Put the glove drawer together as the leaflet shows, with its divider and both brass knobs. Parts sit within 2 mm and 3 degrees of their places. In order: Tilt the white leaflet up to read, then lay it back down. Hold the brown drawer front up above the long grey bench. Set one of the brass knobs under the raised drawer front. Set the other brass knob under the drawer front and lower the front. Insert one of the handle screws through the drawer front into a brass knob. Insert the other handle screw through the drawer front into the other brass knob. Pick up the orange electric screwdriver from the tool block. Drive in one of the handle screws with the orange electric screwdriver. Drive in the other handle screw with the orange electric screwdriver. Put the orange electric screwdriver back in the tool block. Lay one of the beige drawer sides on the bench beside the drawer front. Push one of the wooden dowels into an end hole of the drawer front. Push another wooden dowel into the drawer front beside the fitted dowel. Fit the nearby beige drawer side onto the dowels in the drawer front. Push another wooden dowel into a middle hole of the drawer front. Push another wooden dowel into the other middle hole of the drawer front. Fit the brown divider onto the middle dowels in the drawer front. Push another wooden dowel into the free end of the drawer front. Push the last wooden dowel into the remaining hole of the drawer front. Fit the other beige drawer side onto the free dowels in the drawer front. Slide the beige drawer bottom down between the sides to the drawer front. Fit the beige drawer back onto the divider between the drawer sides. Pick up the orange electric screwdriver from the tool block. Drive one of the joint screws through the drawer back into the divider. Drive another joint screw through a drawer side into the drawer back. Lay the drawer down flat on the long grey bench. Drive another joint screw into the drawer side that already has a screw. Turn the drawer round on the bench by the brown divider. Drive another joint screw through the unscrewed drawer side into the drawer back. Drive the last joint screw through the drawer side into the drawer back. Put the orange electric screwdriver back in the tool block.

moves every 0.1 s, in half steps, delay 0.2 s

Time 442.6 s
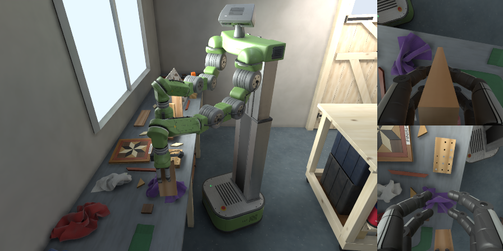C531 R463657502500600500600500503026t518479646i518521646m482521646r482479646e503615565 L465675435500600500503500400007t518510645i518488646m482488646r482511646e521627487

B476432478
B476430478
B476429478
B476430478
B476431477
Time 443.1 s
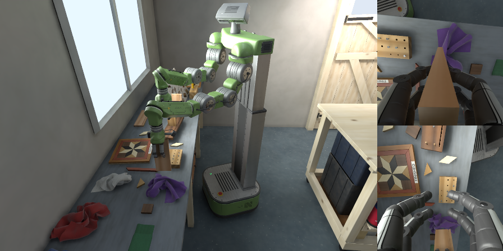C531 R458657546500600500600500496026t518479646i518521646m482521646r482479646e503615607 L455675480500600500496500400007t518510645i518488646m482488646r482511646e515627527

B476432478
B477434479
B478437480
B479441481
B481446482
